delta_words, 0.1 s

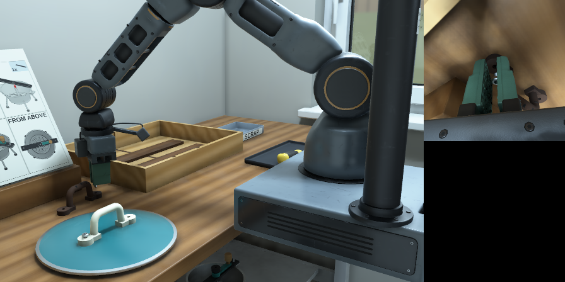R -254 323 929, -2 100 1, 47 1 -88, 10. Base. Camera 368, 0 25 97, 100 1 0

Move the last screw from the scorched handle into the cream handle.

R right 4 up 32 near 7 tipaway 0 close 3 B500500500
